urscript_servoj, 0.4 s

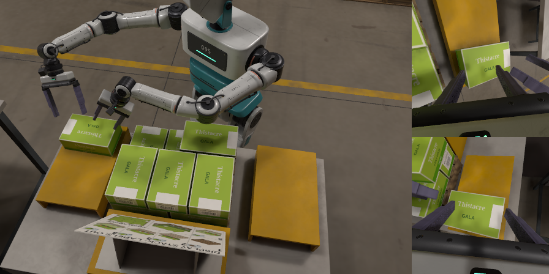R joints 79 51 -68 57 -75 78 -28, 628 -347 1000, 28 48 -83, 56 -79 -26, 127. L joints 85 -8 -81 61 -106 67 100, 558 -196 998, 29 -41 -86, 44 -74 50, 77. Torso joints 389. Base. Camera 909 640 2068, -44 -36 -82, -65 76 1
servoj([1.3847, 0.8926, -1.1954, 0.9977, -1.3107, 1.3665, -0.4961]) # right
rq_move(1) # right
servoj([1.4887, -0.1315, -1.4103, 1.0711, -1.8482, 1.1652, 1.7487]) # left
rq_move(101) # left
set_torso([0.389])
set_base([0.000, 0.000, 0.0000])

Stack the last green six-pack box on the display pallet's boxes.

servoj([1.3133, 0.8595, -1.1992, 0.9186, -1.3182, 1.2990, -0.5991]) # right
servoj([1.4133, -0.1617, -1.4597, 1.0251, -1.9130, 1.0707, 1.7744]) # left
set_base([0.000, 0.000, 0.0001])
